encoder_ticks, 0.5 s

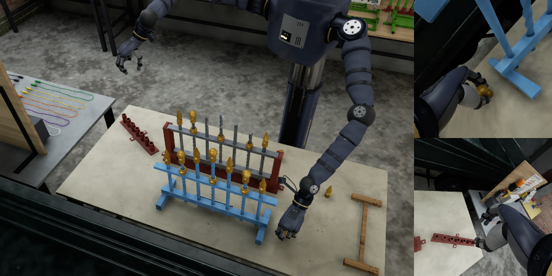R joints 110 55 -113 79 -107 62 -125, 661 -421 424, 0 0 -100, 90 -43 0, 40, tips 15 19 124, 24 74 125, 6 74 125, -10 41 66, -22 40 59. L joints 55 38 -96 46 49 -15 50, 649 388 32, 6 1 -100, -99 -8 -6, 17, tips 15 -30 125, 24 -62 126, 6 -62 126, -10 -40 66, -21 -39 59. Torso joints 851. Base. Camera 1344 648 1252, -51 -48 -71, -68 74 -1
3301,2674,764,2949,827,2758,626,40,15,19,124,24,74,125,6,74,125,-10,41,66,-22,40,59,2675,2486,955,2575,2601,1878,2617,17,15,-30,125,24,-62,126,6,-62,126,-10,-40,66,-21,-39,59,851,0,0,2048

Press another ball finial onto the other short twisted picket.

3301,2674,764,2949,826,2758,626,40,15,19,124,24,74,125,6,75,125,-10,41,66,-22,40,59,2675,2486,956,2576,2599,1877,2618,0,16,-47,120,23,-55,123,6,-53,122,-10,-40,62,-20,-39,56,851,0,0,2048
